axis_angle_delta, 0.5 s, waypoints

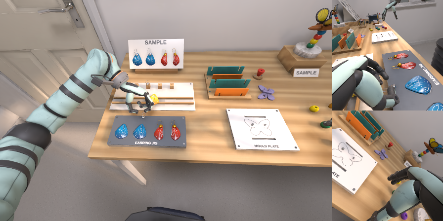R 418 -373 92, 0 0 -100, 100 0 0, 81, tips 13 -10 103, 18 89 104, 3 90 105. L 476 152 38, -60 -17 -78, -28 96 0, 8, tips 14 -24 90, 15 -55 91, 5 -36 62. Base. Head 9 38. Camera 223 12 425, 57 12 -81, 14 -99 -4

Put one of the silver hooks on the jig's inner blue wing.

left position: -0.2 -0.3 0.1; rotation: 0.17 -0.90 -0.39 26.1; gripper: 0.8; index: -0.1 0.0 0.0; middle: 0.0 0.0 0.0
head: -0.1 0.0
